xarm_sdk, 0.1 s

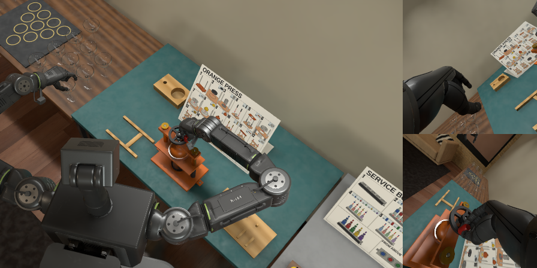R 490 -155 292, 2 4 -100, 62 79 4, 9, tips 13 27 104, 19 50 106, 5 47 105, -8 36 47, -18 35 43. L 559 309 377, 35 -25 -91, -74 52 -42, 23, tips 13 -15 104, 12 -64 105, 6 -36 62, -8 -34 55, -18 -33 50. Base. Camera -289 -322 1622, 52 7 -85, 22 -98 5
right.set_servo_cartesian([489.9, -155.3, 292.3, 177.5, -0.2, 142.0])
right.set_gripper_position(95)
right.move_thumb(12.7, 26.6, 104.2)
right.move_index(18.6, 49.8, 105.6)
right.move_middle(4.8, 46.6, 104.8)
right.move_ring(-8.4, 35.6, 47.2)
right.move_little(-18.4, 35.4, 42.8)
left.set_servo_cartesian([558.5, 309.1, 377.5, -154.9, -0.2, -125.1])
left.set_gripper_position(241)
left.move_thumb(12.8, -14.7, 104.3)
left.move_index(12.4, -64.0, 105.4)
left.move_middle(5.6, -36.2, 62.0)
left.move_ring(-8.2, -34.0, 55.2)
left.move_little(-18.1, -32.9, 49.6)
base.move(0.0, 0.0, 0.0)

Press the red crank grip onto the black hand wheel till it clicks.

right.set_servo_cartesian([489.5, -154.8, 285.0, 177.6, -0.3, 142.0])
right.set_gripper_position(0)
right.move_thumb(16.7, 52.5, 93.3)
right.move_index(16.1, 31.2, 97.5)
right.move_middle(4.4, 39.6, 100.6)
right.move_ring(-8.9, 35.0, 46.9)
right.move_little(-18.0, 35.1, 42.7)
left.set_servo_cartesian([558.5, 309.4, 377.4, -154.9, -0.2, -125.1])
left.set_gripper_position(242)
left.move_thumb(12.8, -14.1, 104.5)
left.move_index(12.5, -64.2, 104.7)
left.move_middle(5.6, -36.3, 62.1)
left.move_ring(-8.2, -34.0, 54.4)
left.move_little(-17.4, -33.1, 48.8)
base.move(0.1, -0.1, 0.0)
